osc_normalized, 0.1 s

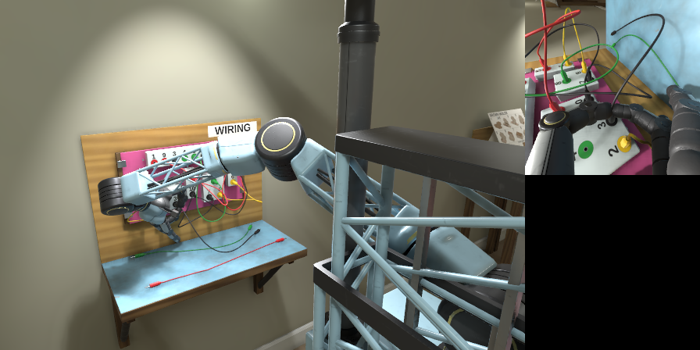R -151 877 902, 76 47 -44, -50 -1 -87, 0, tips 0 -11 156, 30 98 175, 0 9 158, -30 96 176. Base. Camera -479 -199 1342, 49 82 -29, 86 -52 -1

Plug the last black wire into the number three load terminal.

[-0.009, -0.018, -0.001, 0.000, 0.000, 0.000, 0.85, 0.000, -0.045, 0.013, 0.000, 0.011, -0.009, 0.000, 0.069, 0.025, 0.000, 0.021, -0.023, 0.000, 0.000, 0.000]
